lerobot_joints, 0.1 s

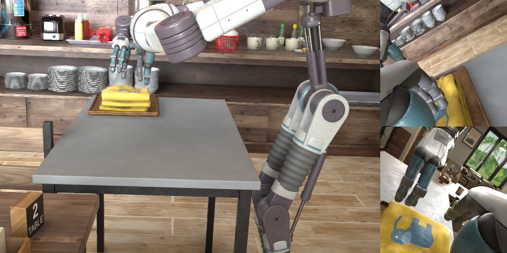R joints 59 60 -60 81 131 -63 -88, 649 -327 134, 4 35 -94, 11 93 35, 119, tips 21 -14 152, 30 129 154, 5 131 155. L joints 73 20 -83 102 63 -55 0, 541 -204 134, 0 0 -100, -18 98 0, 52, tips 21 -22 154, 29 -94 155, 6 -94 155. Torso joints 545. Base. Camera 474 1657 487, -6 -96 -28, -100 5 5
{"right_j1.pos": 58.6, "right_j2.pos": 59.9, "right_j3.pos": -60.4, "right_j4.pos": 80.7, "right_j5.pos": 130.9, "right_j6.pos": -63.3, "right_j7.pos": -88.0, "right_grip.pos": 100, "right_thumb_x.pos": 21.0, "right_thumb_y.pos": -13.7, "right_thumb_z.pos": 151.7, "right_index_x.pos": 30.0, "right_index_y.pos": 129.5, "right_index_z.pos": 153.6, "right_middle_x.pos": 5.4, "right_middle_y.pos": 130.6, "right_middle_z.pos": 154.6, "left_j1.pos": 72.8, "left_j2.pos": 20.2, "left_j3.pos": -82.7, "left_j4.pos": 101.8, "left_j5.pos": 62.8, "left_j6.pos": -54.9, "left_j7.pos": -0.5, "left_grip.pos": 44, "left_thumb_x.pos": 20.9, "left_thumb_y.pos": -21.8, "left_thumb_z.pos": 153.6, "left_index_x.pos": 29.5, "left_index_y.pos": -94.1, "left_index_z.pos": 154.9, "left_middle_x.pos": 5.9, "left_middle_y.pos": -94.2, "left_middle_z.pos": 154.7, "t1.pos": 545.3, "forward.pos": 0.0, "left.pos": 0.0, "turn_left.pos": 0.0}

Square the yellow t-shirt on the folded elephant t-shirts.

{"right_j1.pos": 61.1, "right_j2.pos": 59.6, "right_j3.pos": -62.6, "right_j4.pos": 83.0, "right_j5.pos": 125.4, "right_j6.pos": -62.2, "right_j7.pos": -83.0, "right_grip.pos": 100, "right_thumb_x.pos": 21.1, "right_thumb_y.pos": -13.8, "right_thumb_z.pos": 151.6, "right_index_x.pos": 30.0, "right_index_y.pos": 129.4, "right_index_z.pos": 153.6, "right_middle_x.pos": 5.5, "right_middle_y.pos": 129.9, "right_middle_z.pos": 153.8, "left_j1.pos": 72.9, "left_j2.pos": 19.2, "left_j3.pos": -82.9, "left_j4.pos": 100.4, "left_j5.pos": 63.7, "left_j6.pos": -54.6, "left_j7.pos": -2.1, "left_grip.pos": 44, "left_thumb_x.pos": 21.0, "left_thumb_y.pos": -21.5, "left_thumb_z.pos": 153.6, "left_index_x.pos": 29.4, "left_index_y.pos": -94.1, "left_index_z.pos": 154.9, "left_middle_x.pos": 6.0, "left_middle_y.pos": -94.7, "left_middle_z.pos": 154.6, "t1.pos": 545.3, "forward.pos": 0.0, "left.pos": 0.1, "turn_left.pos": 0.0}
